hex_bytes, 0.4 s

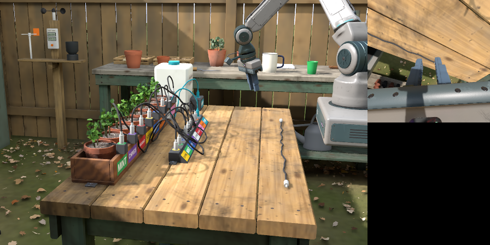R 294 312 1793, 26 96 12, -41 0 91, 23. Base. Camera 487, 0 25 97, 100 -1 0

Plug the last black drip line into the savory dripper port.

5D97939056D65E951FCB5800800800
